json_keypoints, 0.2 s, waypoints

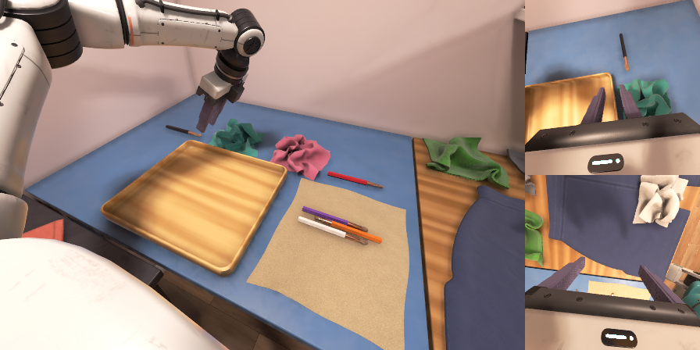R 521 -221 161, 0 0 -100, -99 -12 0, 128. L 520 464 101, -6 52 -85, 99 11 0, 34. Base. Head 32 42. Camera 141 44 398, 63 39 -67, 53 -85 0
{"right": {"points": [520.8, -220.9, 281.1, 594.4, -212.4, 161.1, 447.5, -230.3, 161.0]}, "left": {"points": [527.5, 401.8, 203.2, 547.3, 467.2, 101.0, 493.3, 461.4, 101.2]}, "base": [0.0, 0.0, 0.000], "head": [0.558, 0.734]}

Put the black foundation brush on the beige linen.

{"right": {"points": [520.8, -221.1, 280.8, 594.3, -212.6, 160.8, 447.4, -230.5, 160.8]}, "left": {"points": [535.6, 445.1, 193.3, 556.3, 509.3, 90.4, 502.2, 503.5, 90.3]}, "head": [0.561, 0.733]}
